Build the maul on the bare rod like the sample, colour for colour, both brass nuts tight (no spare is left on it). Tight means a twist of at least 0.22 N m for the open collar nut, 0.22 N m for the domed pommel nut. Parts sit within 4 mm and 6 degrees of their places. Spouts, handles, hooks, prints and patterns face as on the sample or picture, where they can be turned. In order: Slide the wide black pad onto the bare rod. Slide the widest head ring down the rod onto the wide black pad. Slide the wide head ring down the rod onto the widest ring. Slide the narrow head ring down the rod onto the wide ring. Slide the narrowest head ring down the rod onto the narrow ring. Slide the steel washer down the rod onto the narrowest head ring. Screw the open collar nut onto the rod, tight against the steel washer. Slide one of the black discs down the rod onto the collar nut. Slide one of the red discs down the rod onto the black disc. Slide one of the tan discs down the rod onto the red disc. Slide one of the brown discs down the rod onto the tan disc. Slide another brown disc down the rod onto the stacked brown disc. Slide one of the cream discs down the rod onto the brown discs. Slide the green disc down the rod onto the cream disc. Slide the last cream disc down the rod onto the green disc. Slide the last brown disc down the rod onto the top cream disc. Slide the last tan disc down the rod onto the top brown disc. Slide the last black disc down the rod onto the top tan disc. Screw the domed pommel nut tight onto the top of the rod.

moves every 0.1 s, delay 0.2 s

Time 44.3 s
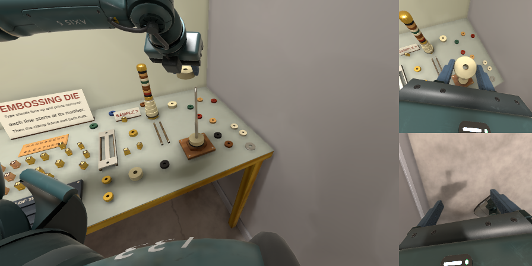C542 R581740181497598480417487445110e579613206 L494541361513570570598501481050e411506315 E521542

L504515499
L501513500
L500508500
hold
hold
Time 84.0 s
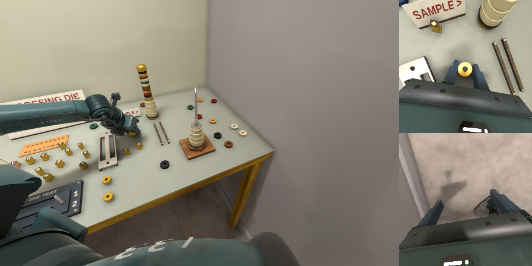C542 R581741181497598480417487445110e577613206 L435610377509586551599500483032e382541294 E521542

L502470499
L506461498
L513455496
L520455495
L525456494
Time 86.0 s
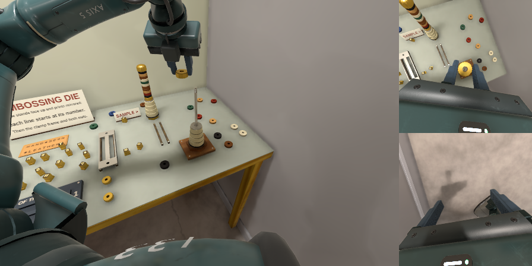C542 R581741181497598480417487445110e577613206 L492541361508585551599501484032e415518322 E521542

L509512498
L503513499
L500511500
L500507500
L500503500
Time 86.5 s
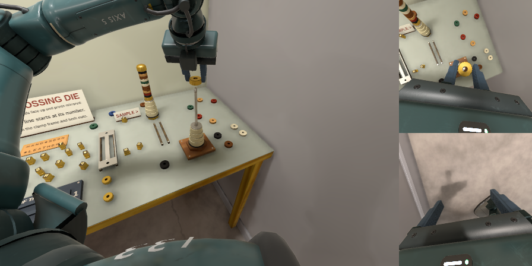C542 R581741181497598480417487445110e577613206 L500546359508585551599500484032e421517325 E521542

hold
hold
L500501500
L500502500
L500505500
L500509500
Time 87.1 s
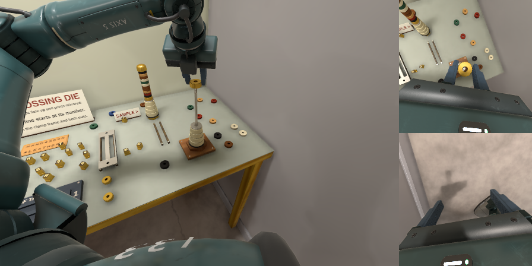C542 R581741181497598480417487445110e577613206 L500548359508585551599500484032e421518325 E521542

L500516500
L500523500
L500533500
L500541500
L500544500
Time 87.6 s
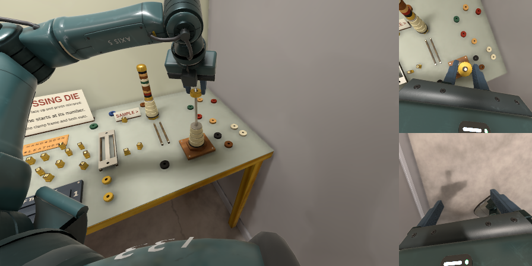C542 R581741181497598480417487445110e577613206 L500557359509585551599500484032e420522326 E521542

L500542500e499516502
L500536500e499512501
L500527500
L500518500
L500510500
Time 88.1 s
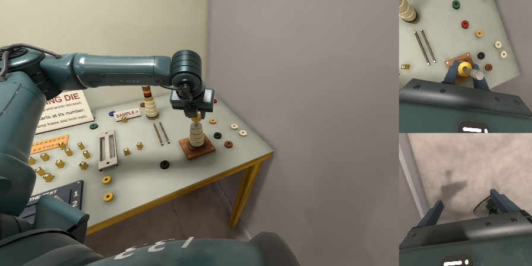C542 R581741181497598480417487445110e577613206 L500579359509586551599499484032e419531327 E521542

L500504500
hold
hold
L501501500499507500500
L501500500500516500500
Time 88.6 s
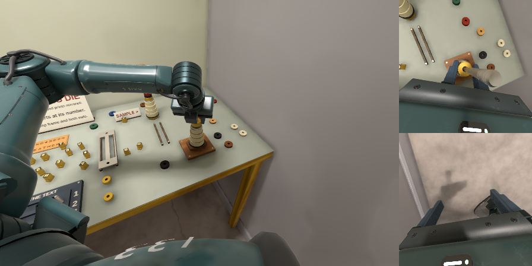C542 R581741182497598480417487445110e577613206 L500582359509585551599500484032e419533327 E521542

L502500500500526500500
L502500500500533500500
L502500499500539500500
L502500498500543500500e479502487
L502500498500544500500
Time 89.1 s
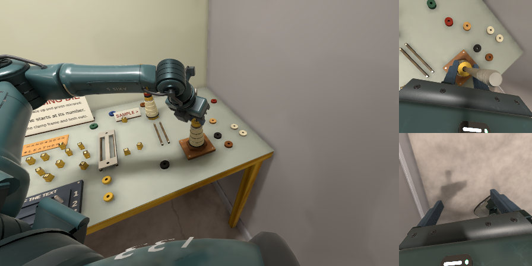C542 R581741181497598480417487445110e577613206 L501582359529585543583500444032e411534323 E521542

L502500498500544501500
L501500498501544501500
L501500498501545500500
L500501497501546500500
L500501497501548500500
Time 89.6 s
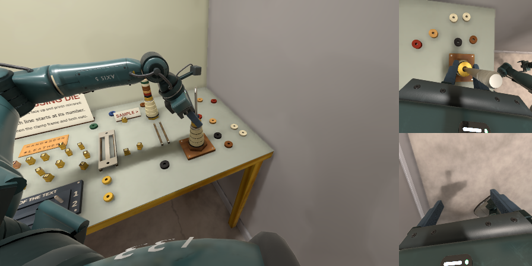C542 R581741181497598480417487445110e577613206 L501582358550586509515501401032e405537319 E521542

L499501497501549501500e530501517
L499501498502550500500
L498501498502550500500
L498501498501548500500
L498501499501542500500
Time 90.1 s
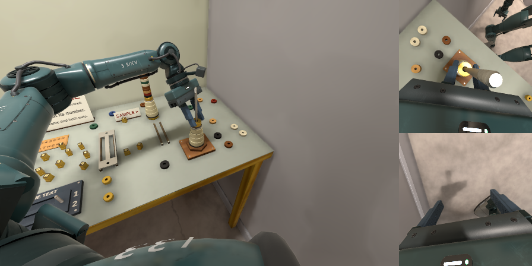C542 R581741181497598480417487445110e577613206 L501583357537587467432501427032e418539327 E521542

L498501500501534500500
L498500500502524500500
L499500500502517500500
L499500500501513500500
L499500500501511500500
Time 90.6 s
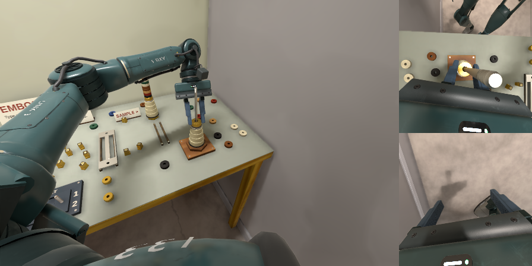C542 R581741181497598480417487445110e577613206 L500583356509587452402500481032e436539332 E521542

L500500500501507500500
L500500501
hold
hold
L500501501500500500510
hold
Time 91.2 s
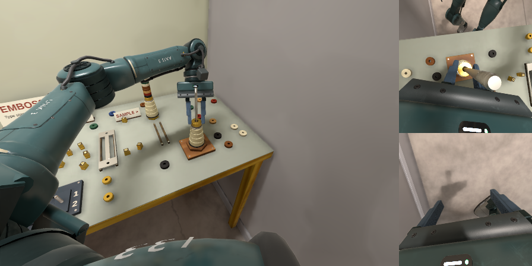C542 R581741181497598480417487445110e577613206 L499583356503588452400500495032e440539333 E521542

hold
hold
L500499499501496500500
L501499500501488500500
L501500501501479500500e480498497
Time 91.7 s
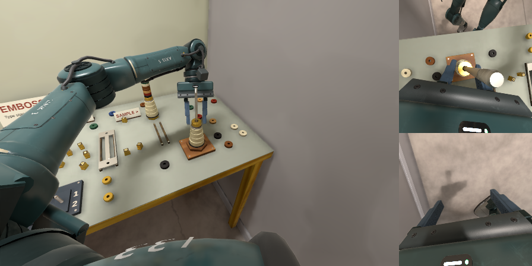C542 R581741181497598480417487445110e577613206 L499583356503588452400500495042e441539333 E521542

L501501501501470500500
L501500501501462500500
L502500502501455501500
L502500502501451501500
L501499502500450500500
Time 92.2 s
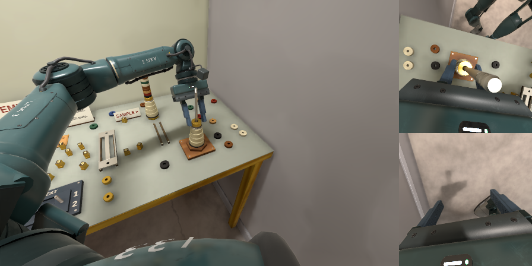C542 R581741181497598480417487445110e577613206 L500583356523589460413501451042e428539330 E521542

L501499503500450499500e466494483
L501500503500449500500
L501500502499450500500
L500500502499453499500
L499500502499454499500
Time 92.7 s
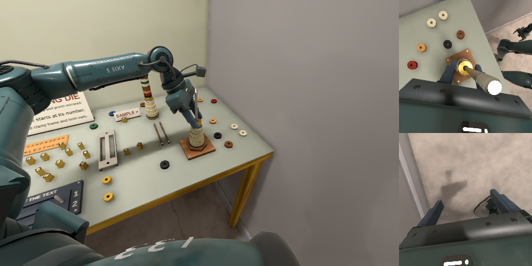C542 R581741181497598480417487445110e577613206 L501583358546589497487503401042e409537322 E521542

L499500502499454500500
L499499503500453500500
L498500502500452500500e519492511
L498500502500451499500
L498500501499450499500
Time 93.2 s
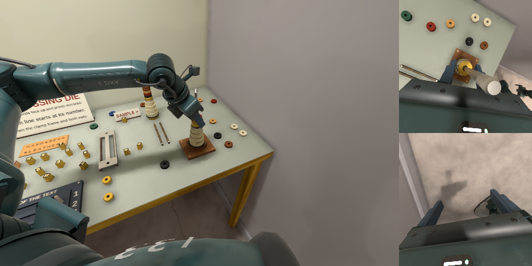C542 R581741181497598480417487445110e577613206 L501583359535588534568501427042e408534321 E521542

L498501501499449500500e539493517
Re504500501 L498500501500449500500
L498500499500451500500
L498500499500455500500
L498500499500462500500e528495505
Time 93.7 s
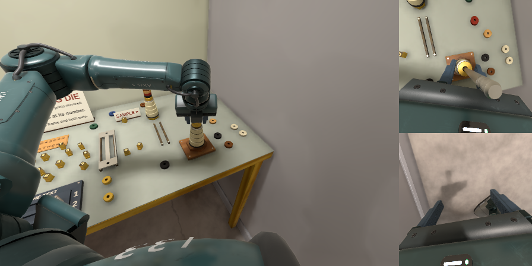C542 R581741181497598480417487445110e577613206 L499583359496587548599499511042e426530329 E521542

L499500498500470500500e522487502
L499500499500478500500e516484500
L500500500500485499500
L500500500500491499500e506495500
Re502500500 L500500499500496500500
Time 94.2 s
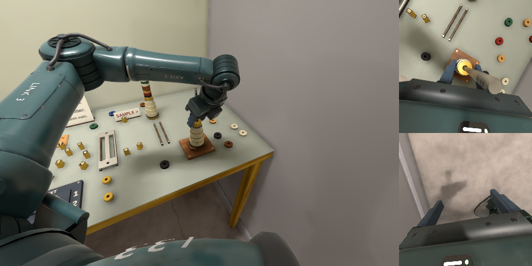C542 R581741181497598480417487445110e577613206 L498583359468588536572498569042e441526332 E521542

hold
hold
hold
L500500501500500500482
hold
